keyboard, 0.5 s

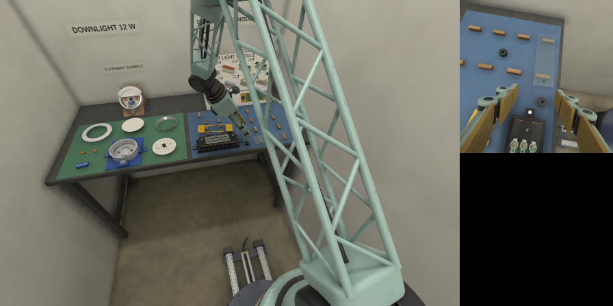R 73 658 760, 51 85 13, 25 0 -97, 76. Camera 755, 0 74 67, 100 0 0

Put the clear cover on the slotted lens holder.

> d88 f14 w7 i5 q1 l17
